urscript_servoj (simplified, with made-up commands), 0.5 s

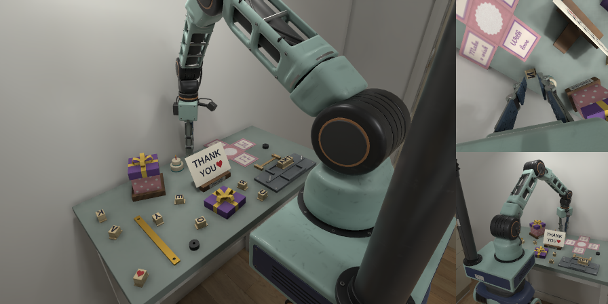R joints 0 52 -14 82 21 47 -74, 616 -81 884, 5 6 -100, -77 64 0, 31. Torso joints 403. Base. Camera -98 383 1358, 63 -58 -51, -69 -73 -3
servoj([0.0079, 0.9061, -0.2520, 1.4314, 0.3719, 0.8156, -1.2889])
rq_move(198)
set_torso([0.403])
set_base([0.000, 0.000, 0.0000])

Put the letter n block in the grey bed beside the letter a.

servoj([-0.0068, 0.9257, -0.2728, 1.4243, 0.4013, 0.8097, -1.2973])
